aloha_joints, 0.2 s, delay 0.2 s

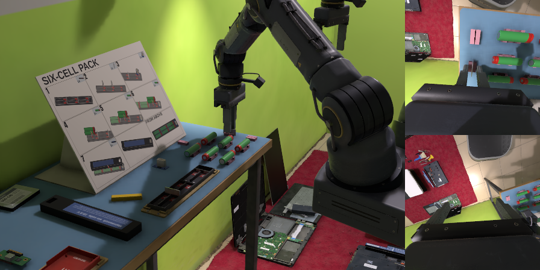R joints -7 9 5 105 -21 72 20, 393 -211 245, 0 0 -100, 0 100 0, 110. L joints -24 64 -8 69 -14 55 44, 564 13 28, 0 0 -100, -27 96 0, 20. Torso joints 498. Base. Camera -486 1208 637, 65 -67 -37, -72 -70 0
[-0.411, 1.115, -0.134, 1.203, -0.252, 0.964, 0.773, 0.18, -0.125, 0.152, 0.084, 1.828, -0.373, 1.259, 0.342, 1.00, 0.498, 0.000, 0.000, 0.000]

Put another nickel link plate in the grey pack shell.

[-0.410, 1.120, -0.134, 1.200, -0.252, 0.962, 0.773, 0.00, -0.125, 0.152, 0.084, 1.828, -0.373, 1.259, 0.342, 1.00, 0.498, 0.000, 0.000, 0.000]
